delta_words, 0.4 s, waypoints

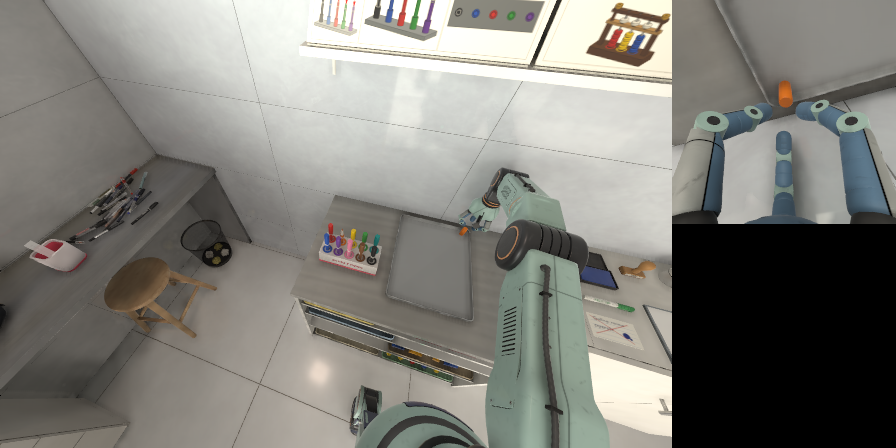R 536 707 544, 7 99 14, -40 -10 91, 29, tips 0 -22 146, 20 11 146, -20 11 146. Base. Camera 787, 0 79 61, 100 0 0

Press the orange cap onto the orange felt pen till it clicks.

R left 4 down 42 tipaway 0 close 1t500500500i500500500m500500500 B500500500
